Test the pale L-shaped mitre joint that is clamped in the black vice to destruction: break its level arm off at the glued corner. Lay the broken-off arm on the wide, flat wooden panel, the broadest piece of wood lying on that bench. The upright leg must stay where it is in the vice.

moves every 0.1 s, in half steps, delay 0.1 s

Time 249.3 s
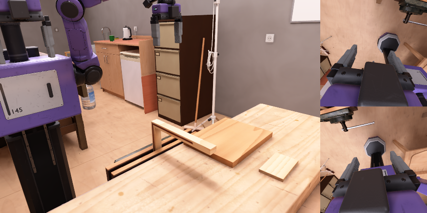C520 R422515384500600500423500436094e346494370 L507518462500600500424500436094e425480465

hold
L501504479496500499500
L499514445490498499500
L501522410484498497500
L501528384478498497500
L501530372476498496500e497504491
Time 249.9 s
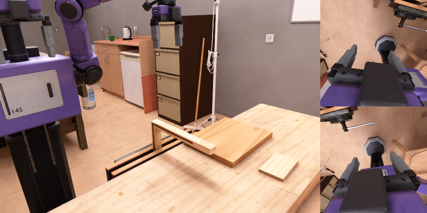C520 R422515384500600500423500436094e347494370 L507521450501600493424496435094e424481463

L501530365474496496500e500506487
L501530365474496496500e503504492
L499530365474496496500e505506491
L499532365472498497500e510508489
L501532365472498497500e514508490
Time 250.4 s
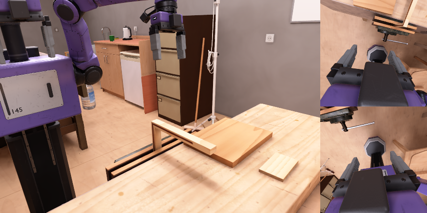C520 R422515384500600500423500436094e347494370 L507527422505597475426487435094e425482461

L501530365472498495500e521506494
L501530365474496496500e525506496
L501528365474496496500e529508495
L501528365472496495500e530514487
L501526372474498496500e532516485
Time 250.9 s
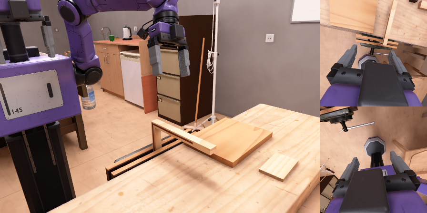C520 R422515384500600500423500436094e347494370 L507533395508591459426477436094e430484459

L501524384476498496500e528518480
L501518414482498496500e521516482
L502510450488498498500
hold
hold
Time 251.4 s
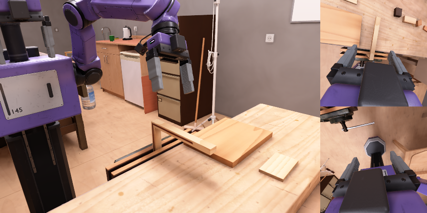C520 R422515384500600500423500436094e347494370 L508537378510585449427472438094e435487456

hold
hold
L516514476489496501500
L535530453476492503486
L553546429465490503500
